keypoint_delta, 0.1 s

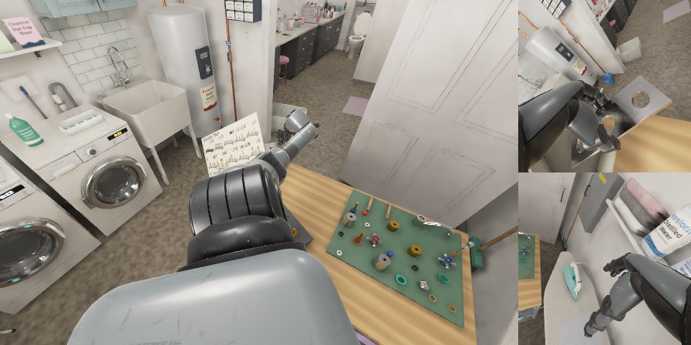R 569 259 -176, 0 100 0, 98 0 21, 96, tips 17 -13 122, 29 106 123, 6 107 125, -18 107 121. L 138 617 801, 0 100 1, 23 1 -97, 70, tips 16 -4 124, 27 -90 125, 6 -90 125, -16 -85 121. Base. Head 78 46. Camera 1689, 0 72 70, 100 0 0

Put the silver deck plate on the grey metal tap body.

R500500499 L500499500497500514504500485t503482500i499510500m500506499r500501500 B500500505
